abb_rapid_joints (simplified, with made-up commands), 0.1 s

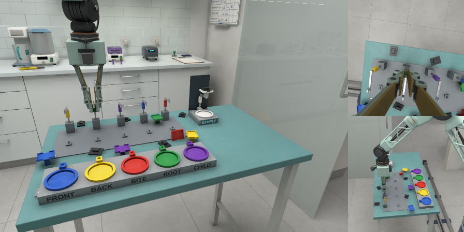R joints 28 33 106 1 41 -28, 683 -342 99, 1 1 -100, 0 -100 -1, 11. Torso joints 72. Base. Camera -153 -353 411, 85 -33 -41, -35 -94 2
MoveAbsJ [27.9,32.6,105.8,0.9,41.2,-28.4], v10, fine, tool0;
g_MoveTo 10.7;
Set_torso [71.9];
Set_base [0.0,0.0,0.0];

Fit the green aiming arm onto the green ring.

MoveAbsJ [28.0,30.3,104.0,0.9,45.3,-28.4], v300, fine, tool0;
g_MoveTo 7.7;
Set_base [0.0,-0.1,0.0];
